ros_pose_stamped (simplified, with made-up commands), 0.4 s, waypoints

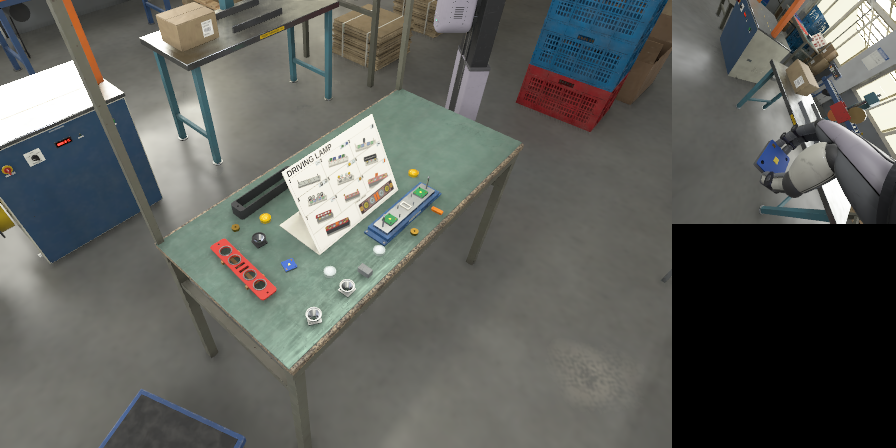R 510 -241 1041, 0 0 -100, 98 -21 0, 34, tips 13 15 104, 20 62 106, 5 63 105, -8 36 47. Base. Camera 708 2173 1915, -3 -68 -74, -100 4 1
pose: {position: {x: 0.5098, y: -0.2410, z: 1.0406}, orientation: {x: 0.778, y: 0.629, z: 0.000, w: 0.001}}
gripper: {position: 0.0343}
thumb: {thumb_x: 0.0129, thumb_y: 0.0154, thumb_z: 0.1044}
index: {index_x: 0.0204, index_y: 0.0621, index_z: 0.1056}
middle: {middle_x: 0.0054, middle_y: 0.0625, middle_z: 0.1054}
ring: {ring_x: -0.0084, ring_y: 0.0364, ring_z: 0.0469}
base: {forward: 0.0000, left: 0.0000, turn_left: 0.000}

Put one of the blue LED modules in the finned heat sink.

pose: {position: {x: 0.5117, y: -0.2422, z: 1.0394}, orientation: {x: 0.778, y: 0.628, z: -0.001, w: 0.000}}
gripper: {position: 0.0197}
thumb: {thumb_x: 0.0158, thumb_y: 0.0404, thumb_z: 0.0974}
index: {index_x: 0.0188, index_y: 0.0484, index_z: 0.1026}
middle: {middle_x: 0.0046, middle_y: 0.0496, middle_z: 0.1014}
ring: {ring_x: -0.0084, ring_y: 0.0365, ring_z: 0.0469}
base: {forward: -0.0063, left: 0.0064, turn_left: -0.009}
